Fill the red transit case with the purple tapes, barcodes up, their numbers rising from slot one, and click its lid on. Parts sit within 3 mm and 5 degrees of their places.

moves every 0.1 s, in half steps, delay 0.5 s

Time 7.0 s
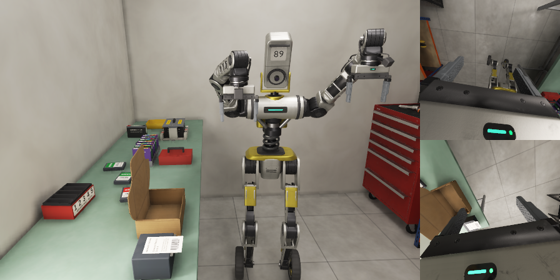C518 R529560501500600500600500492110e514528568 L645546506500600500400500509110e665519569

B516500482
B526500472
R498504496 L498502494 B534499463
B542498454
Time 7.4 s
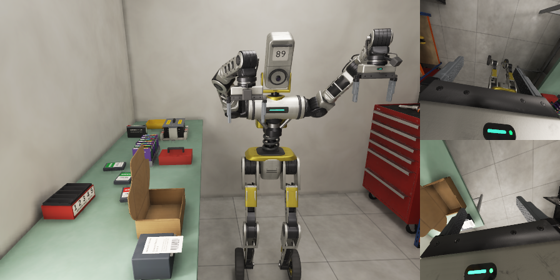C518 R532560499500600500600500494110e515528565 L649545506500600500400500506110e666519570

L496500498 B548498446
R496502498 B554497440
B559496434
B564496429
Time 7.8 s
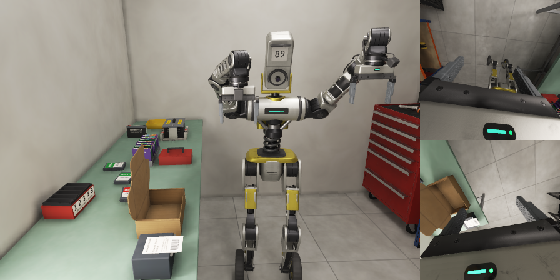C518 R521560493500600500599500486110e509528561 L637545491500600500401500514110e660519554

L496500500 B566496426
B568495425
B568495424
R498500502 B568495424
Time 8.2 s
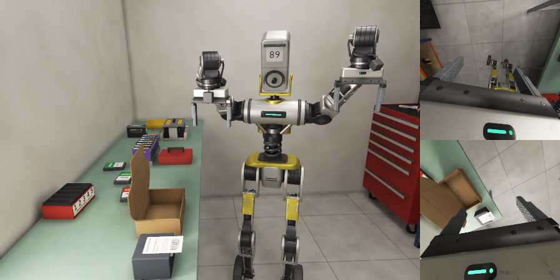C518 R493560484500600500595500469110e493528553 L607545461500600500405500531110e640519519

B566495426
B563496430
B558496435
B553497440
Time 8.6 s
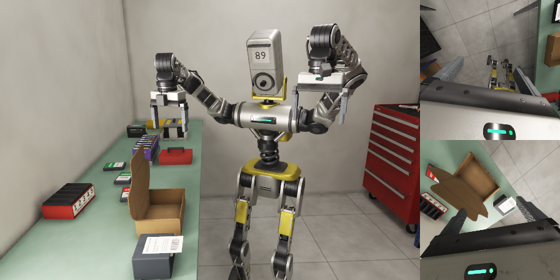C518 R456560480500600500585500448110e472528547 L562546431500600500415500552110e608519480

B547498447
R502498500 B541498455
L504498500 B533499463
B525499472
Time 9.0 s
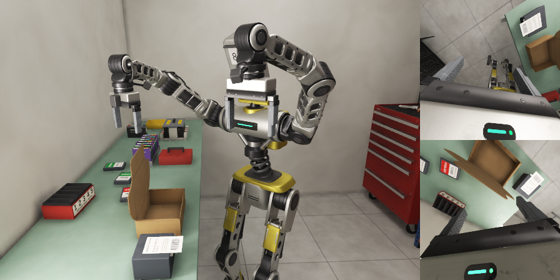C518 R421560484500600500572500430110e452528546 L514546414500600500428500570110e569519451

B516500482
R504498500 L506498500 B507500492
R504498498
hold
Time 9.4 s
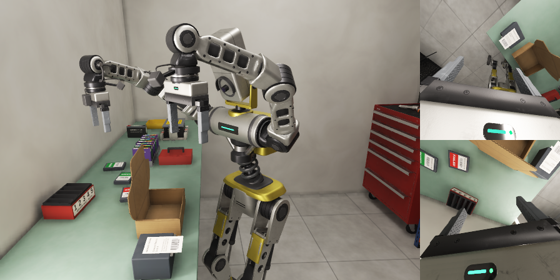C518 R399560491500600500561500421110e439528548 L481546408500600500439500579110e541519437

L500500502
hold
hold
hold
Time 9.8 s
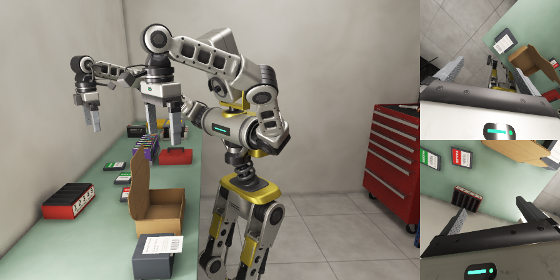C518 R395560493500600500558500419110e436528548 L474545407500600500442500581110e534519434

R501508526496514498460
R501516556492530498460
R502522584488544497460
R504526596486552495464
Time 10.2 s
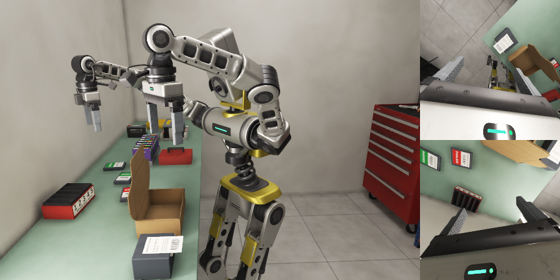C518 R395560493500600500559500419110e436528548 L474545408500600500442500581110e535519434

R505528600486556495500e490516641
R505530600486556495500e492536635
R503530600486556493500e500552628
R503530600486556493500e506566620
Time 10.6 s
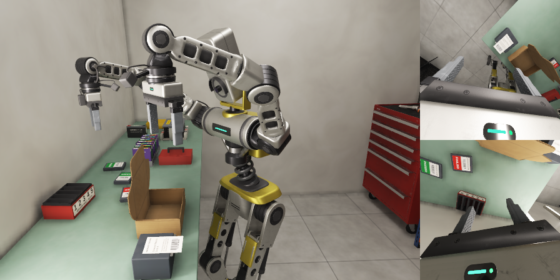C518 R395563504501600494541495409053e433525566 L474545408500600500442500581110e535519434

R503528600486556495500e513574614
R501528600486556495500e521584605
R501528600486556495500e526592593
R501530602486556495500e532598581
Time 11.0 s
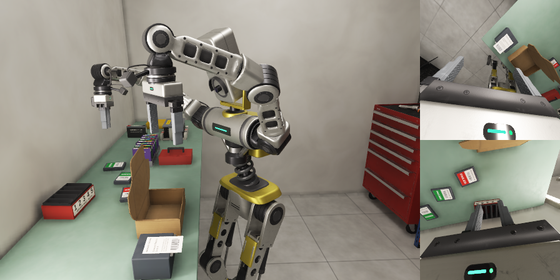C518 R396570526500598483499483402034e432532596 L474545408500600500442500581110e535519434

R501530602486556495500
R501530602486556493500
R499528602486554493500
R499528602486554495500
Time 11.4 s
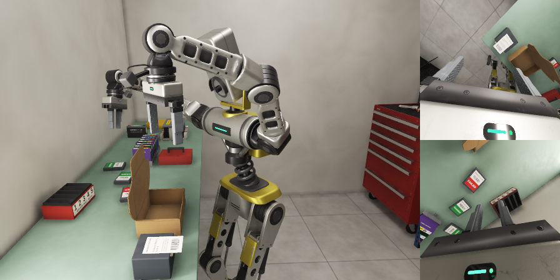C518 R396576548493596472458472414034e436550619 L474545408500600500442500581110e535519434

R499530604486556495500e553574530
R499530604488556495500e559560527
R499530604488556493500e563548525
R499530604486556495500e569534525
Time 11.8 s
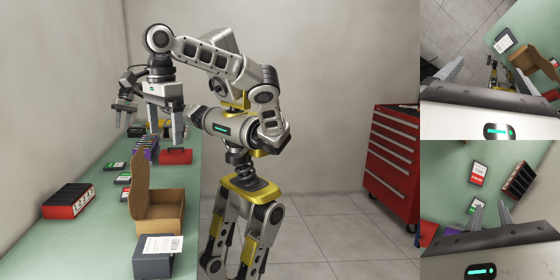C518 R396582570484593466426466443034e445572632 L474545408500600500442500581110e535519434

R499530606486556495500e575516527
R499530606486554495500e579502526
R499530604486554495500e569500519
R499528604486556495500e554510510
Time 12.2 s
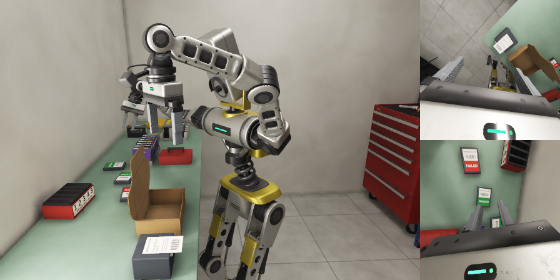C518 R396589593473590465408465483034e458587639 L474545408500600500442500581110e535519434

R499530606488556495500e542516504
R501532606488556497500e532518501
R501532606486556495500
R501530606486556495500
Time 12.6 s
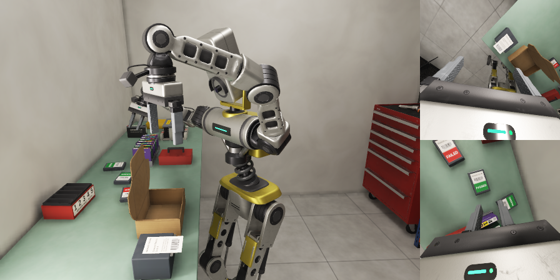C518 R396595617462587468408470527034e475589644 L474545408500600500442500581110e535519434

R501530606486556495500e512506499
R501530606486556497500e504504500
R501532608486556497500e498500500
R503532608488556495500e492494500
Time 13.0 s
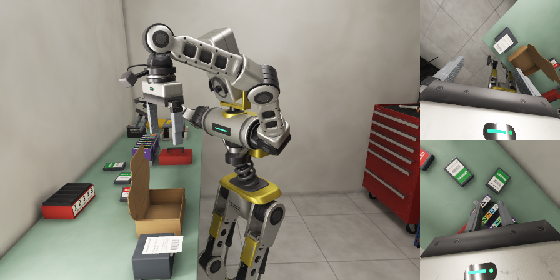C518 R396602640454586477428478566034e482592644 L474545408500600500442500581110e535519434

R503536604486556495500e484492501
R500540596486554495500e478492499
R501548566492536496500
R499550532498514500500
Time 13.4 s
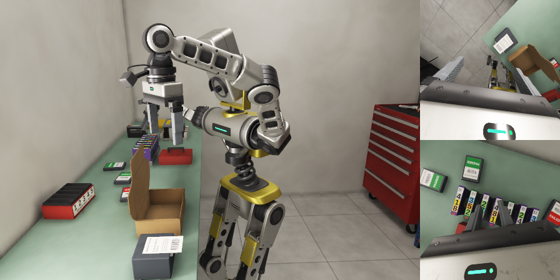C518 R396609664449585488461490592034e484593644 L474545408500600500442500581110e535519434

R499534512
R498512502502500500500
hold
hold
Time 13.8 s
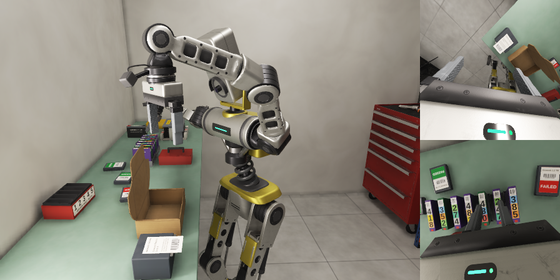C518 R397618684450587498497501600034e480592644 L474545408500600500442500581110e535519434

hold
R498522500
R498542500
R498548500
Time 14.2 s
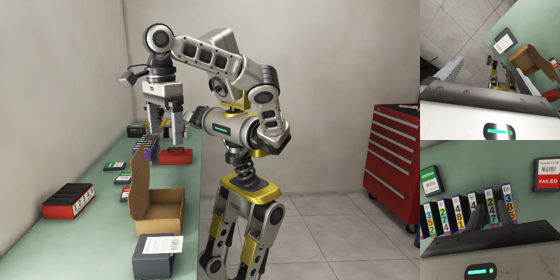C518 R397623685450587499498500600034e480593644 L474545408500600500442500581110e535519434

R496542500
R498524502
hold
hold
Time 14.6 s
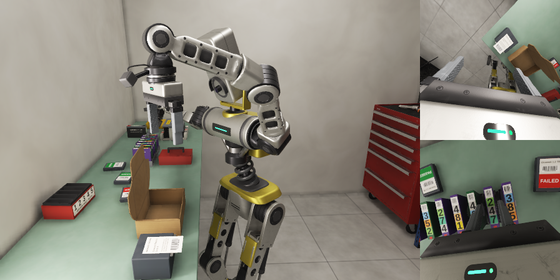C518 R397627685450587499498500600034e481594643 L474545408500600500442500581110e535519434

R500500498500500500478
hold
hold
hold
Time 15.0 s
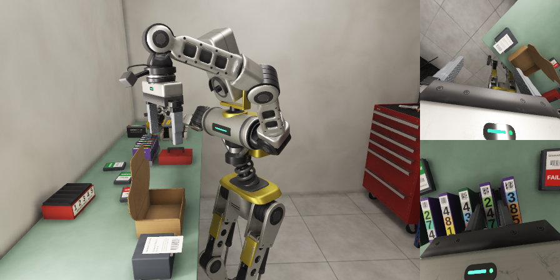C518 R396633686450587499498500600034e480596643 L474545408500600500442500581110e535519434

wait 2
R500468500e494494502
R500436500e492482504
R500408500e488466509
R500396500e484460509
R498392498
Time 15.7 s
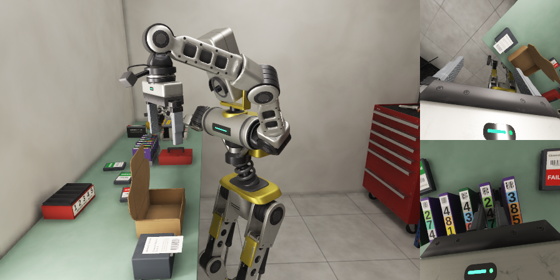C518 R396633685450587499498500600021e481596643 L474545408500600500442500581110e535519434

R496396490
R488420461
R481446429
R474474409e502514498
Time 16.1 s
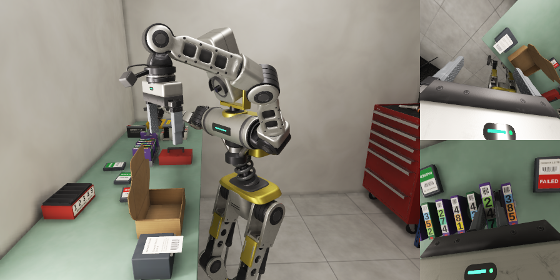C518 R396618686450587499498500600021e478590644 L474545408500600500442500581110e535519434

R471492399498502500500e500520496
R471500397
R471500397
R469500395500500500500
